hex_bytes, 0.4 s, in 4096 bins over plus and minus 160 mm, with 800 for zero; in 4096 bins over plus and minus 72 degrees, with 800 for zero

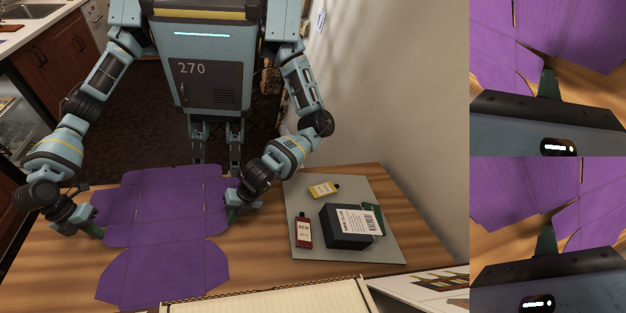R -405 656 259, 41 91 -12, 91 -40 11, 0. L 1 655 313, -36 90 -22, 91 40 13, 0. Base. Camera 1495, 2 74 67, 100 -2 0

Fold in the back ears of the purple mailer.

7E88FE7937797FE81CFF37E87067978888017E6FF7800800800
